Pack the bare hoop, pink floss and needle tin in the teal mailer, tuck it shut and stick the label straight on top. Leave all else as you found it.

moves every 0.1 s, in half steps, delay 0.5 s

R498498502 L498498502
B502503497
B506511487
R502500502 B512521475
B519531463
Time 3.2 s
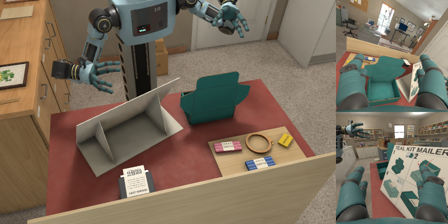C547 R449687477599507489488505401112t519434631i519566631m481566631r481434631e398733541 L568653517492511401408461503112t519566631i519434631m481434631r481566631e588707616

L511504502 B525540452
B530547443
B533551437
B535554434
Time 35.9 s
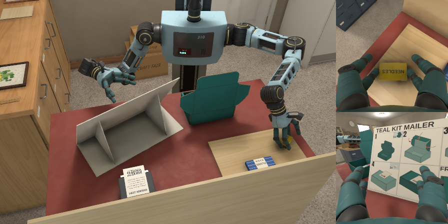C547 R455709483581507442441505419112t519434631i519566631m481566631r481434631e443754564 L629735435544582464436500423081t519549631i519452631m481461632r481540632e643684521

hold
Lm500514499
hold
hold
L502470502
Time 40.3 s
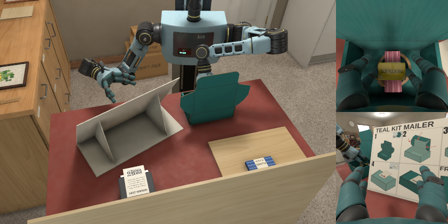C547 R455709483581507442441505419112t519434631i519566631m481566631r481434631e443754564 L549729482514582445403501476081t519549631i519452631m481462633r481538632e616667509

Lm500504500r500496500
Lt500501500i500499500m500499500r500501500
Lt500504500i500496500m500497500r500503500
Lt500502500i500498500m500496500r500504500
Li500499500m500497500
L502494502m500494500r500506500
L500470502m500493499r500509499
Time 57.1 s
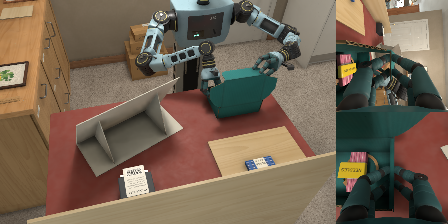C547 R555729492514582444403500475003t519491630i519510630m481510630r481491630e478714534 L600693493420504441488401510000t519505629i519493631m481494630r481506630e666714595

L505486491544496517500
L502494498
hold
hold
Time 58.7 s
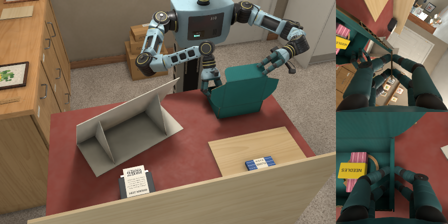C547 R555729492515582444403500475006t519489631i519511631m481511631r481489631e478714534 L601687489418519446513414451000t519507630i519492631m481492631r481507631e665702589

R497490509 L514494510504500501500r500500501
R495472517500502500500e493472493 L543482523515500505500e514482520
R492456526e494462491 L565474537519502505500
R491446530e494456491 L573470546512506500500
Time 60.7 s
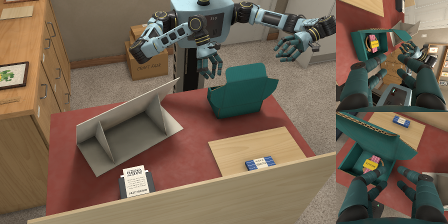C547 R551694490534581453425493434022t519481630i519519631m481519631r481481631e473693533 L623681507416548476449414505022t519519631i519481631m481481631r481519631e664691586

R485492458495456505500 L489508471456540459500
R488502464495456505500 L493510471456538459500
R491510469495456505500 L498512468456538459500
R491514471495456505500 L502516467457538461500
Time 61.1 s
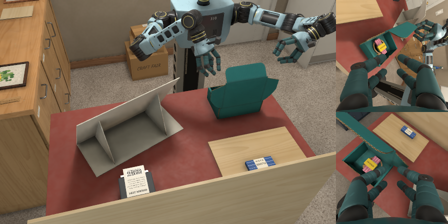C547 R549685483543582461445489417022t519481630i519519631m481519631r481481631e474689532 L622682503423561482437432538022t519519631i519481631m481481631r481519631e657685579

R493518473495456505500 L505518469457540461500
R493520473495456505500 L509520468456540459500
R494522475495458505500 L511520468454540459500
R494524475495458505500 L513520469456540459500
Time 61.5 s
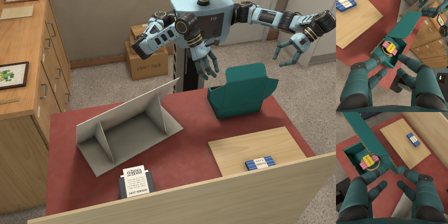C547 R547684476549582472469486406022t519481630i519519631m481519631r481481631e477687532 L621684498435574481436461566022t519519631i519481631m481481631r481519631e651681574

R494520479495464505500 L512518476464532468500
L508510486478520479500
L503504495
L500500502495502497500
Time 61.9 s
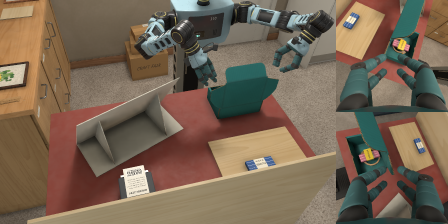C547 R546687471553583483494484402022t519481630i519519631m481519631r481481631e482686531 L622687492448582476449493586022t519519631i519481631m481481631r481519631e648679572

L498498502
hold
hold
hold
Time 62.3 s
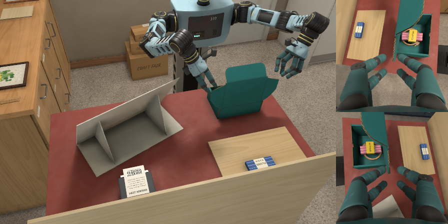C547 R545690467553584491513482403022t519481630i519519631m481519631r481481631e486684531 L624690487457585468466517592022t519519631i519481631m481481631r481519631e649680573

R499500504
hold
R501500504
hold
hold
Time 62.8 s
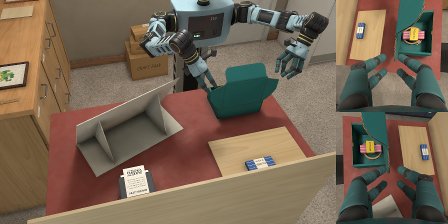C547 R545690467553584491513481403022t519481630i519519631m481519631r481481631e486684531 L624690487458585467466519592022t519519631i519481631m481481631r481519631e649680573

R511522506 L486522502
R522542510498500500500 L473542499498500500500
R528556511 L467556496
R530556511498498498500 L467556496498500500500
R528552509 L469554495
R526548510 L471548497
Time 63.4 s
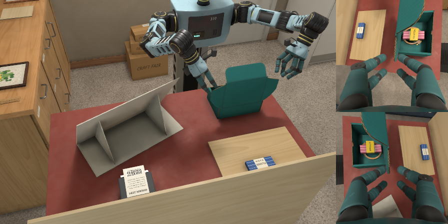C547 R545690468553584491513481403022t519481630i519519631m481519631r481481631e486684531 L624690487458585467466519592022t519519631i519481631m481481631r481519631e649680573

R519534507500500500500 L479534498
hold
hold
hold
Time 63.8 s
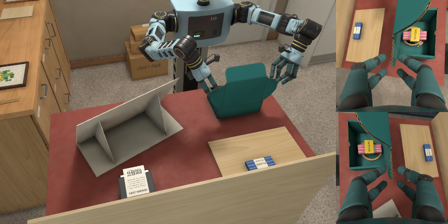C547 R550699469553584490514480403022t519481630i519519631m481519631r481481631e484691530 L619699486458584466466520592022t519519631i519481631m481481631r481519631e651686573

R499498504
hold
Rt500504500i500496500m500496500r500504500 Lt500495500i500505500m500504500r500495500
hold
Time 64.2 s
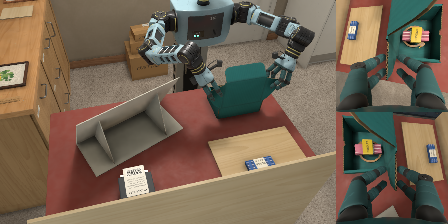C547 R553704469553584490514480403022t519481630i519519631m481519631r481481631e484694530 L616705485458584466466520592022t519519631i519481631m481481631r481519631e652688573

Ri500496500m500496500 Lt500495500i500505500m500504500r500494500
Rt500503500i500496500m500496500r500504500 Lt500495500i500505500m500504500r500494500
Rt500503500i500496500m500496500r500504500 Lt500495500i500505500m500504500r500494500
Rt500503500i500496500m500496500r500504500 Lt500495500i500505500m500504500r500494500
Rt500503500i500496500m500496500r500504500 Lt500495500i500505500m500504500r500494500
Rt500504500i500496500m500496500r500504500 Lt500495500i500505500m500504500r500495500
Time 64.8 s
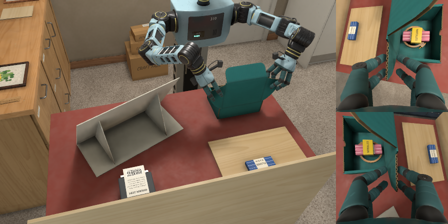C547 R553704470553584490514480403015t519484630i519516631m481516631r481484631e484694530 L616705485458584466466520592014t519515631i519484631m481484631r481515631e652688573

Ri500496500m500496500r500504500 Lt500496500i500501500m500504500
Rt500504500i500495500m500496500r500504500 Lt500499500i500502499m500501500r500497499
Rt500504500i500501500m500495500r500504500 Lt500488494i500519490m500518491r500481490
Rt500504501i500501500m500501500r500499500 Lt500478486i500534477m500533478r500467476
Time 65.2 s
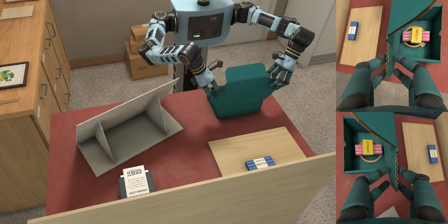C547 R553704470553584490514480403008t519488630i519512631m481512631r481488631e484694530 L616705485458584466466520592003t519509631i519490631m481488631r481509631e652688573

Rt500504498i500490496m500491496r500509496 Lt500472480i500541466m500540467r500460465
Rt500514491i500472484m500474484r500525485
Rt500523483i500460470m500461470r500537471 Lt500475482r500462467
Rt500526482i500460467m500460467r500539468
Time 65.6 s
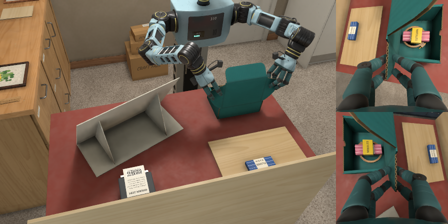C547 R553704470553584490514480403001t519492631i519509632m481508631r481491631e484694530 L616705485458584466466520592000t519506631i519491631m481490631r481506631e652688573

R499500508504512499500t500525483m500461467 L497498509502488502500
R499502516510534500500 L495500515509466505500
R498502525516554499500 L490502522514446508500
R499502531518566497500 L486502527514434510500
